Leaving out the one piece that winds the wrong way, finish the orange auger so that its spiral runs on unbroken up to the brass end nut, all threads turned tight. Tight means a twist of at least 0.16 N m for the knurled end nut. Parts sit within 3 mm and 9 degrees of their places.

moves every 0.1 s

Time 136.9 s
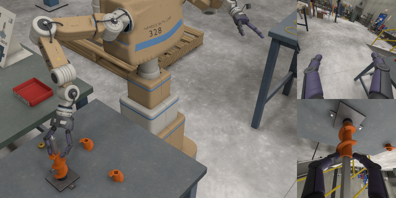C539 R413754477480578440595501470032t500475645i500524646e398667554 L627718638538529412419464453126t500575646i500426647e588728743

R506479517t500480501i500516501
R510464528500499500500t500486501
R516458533499497500500t500496500
R532473524498492501500
R548495508497488501500t500501500
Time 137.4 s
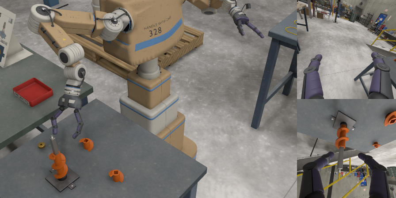C539 R424740489485576437597501478063t500459646i500539647e396659563 L627718638538529412419464453126t500575646i500426647e588728743

R555513494497484500500i500501500
R553524486496481500500
R550529484496480500500
R548531485495480499500
R546534485495481498500
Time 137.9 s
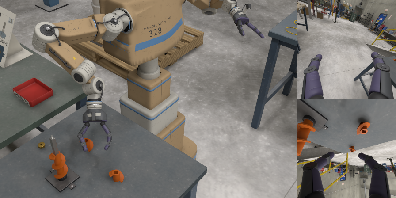C539 R452755482508571430599500511064t500459646i500540647e401670549 L627718638538529412419464453126t500575646i500426647e588728743

R543536486495483499500
R534533490496487499500
R522525494497491499500
R510513498
R502503500499498499500
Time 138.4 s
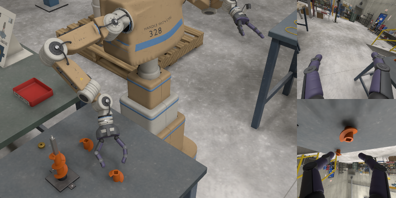C539 R466768478520568430596500528064t500459646i500540647e409681539 L627718638538529412419464453126t500575646i500426647e588728743

R499499501
hold
R500500501
R500505499
R499512498500501501500t500501500i500499500
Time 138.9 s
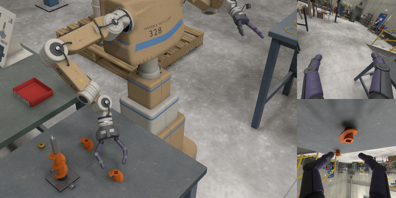C539 R466770477521568430596500528063t500459646i500540647e409682539 L627718638538529412419464453126t500575646i500426647e588728743

R499518498t500505500i500493500
R499521499500501500500t500504500i500497500
R500521500t500508499i500489498
R500518501t500503500i500498500
R500512501t500506500i500490499
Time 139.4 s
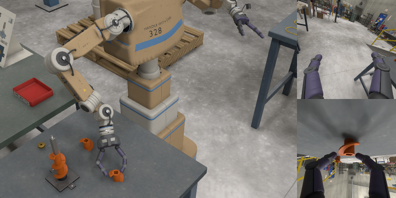C539 R466781477520568430596500527049t500466646i500532646e414688535 L627718638538529412419464453126t500575646i500426647e588728743

R499506501i500497501
Rt500511500i500489500
Rt500511500i500501500
Rt500503500i500498500
Rt500508497i500483495
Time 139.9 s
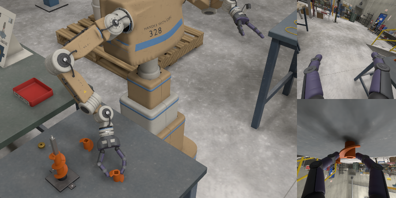C539 R466782476520568430596500527040t500474646i500530647e414689535 L627718638538529412419464453126t500575646i500426647e588728743

Rt500515494i500467488
Rt500522491i500461483
Rt500523491i500465485
R500498501t500526490i500464484
R500496501
R500486501
